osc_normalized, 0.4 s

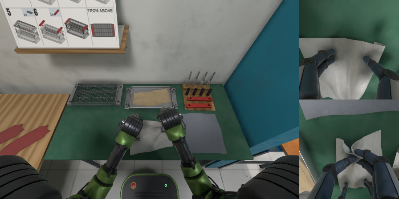R 419 -84 860, -1 0 -100, -100 1 1, 0, tips 0 9 140, 12 21 145, -12 19 145. L 404 76 820, 0 0 -100, 100 3 0, 68, tips 0 43 145, 12 -42 146, -12 -42 146. Base. Head 0 55. Camera 104 0 1573, 57 0 -82, 0 -100 0

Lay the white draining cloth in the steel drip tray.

[0.000, 0.000, 0.000, 0.000, 0.000, 0.000, 1.00, 0.000, 0.000, 0.000, 0.000, 0.000, 0.000, 0.000, 0.000, 0.000, -0.001, 0.000, -0.026, 0.000, 0.000, 0.000, -0.09, 0.000, 0.000, 0.000, 0.000, 0.000, 0.000, 0.000, 0.000, 0.000, 0.000, 0.000, 0.000, 0.000, 0.000]
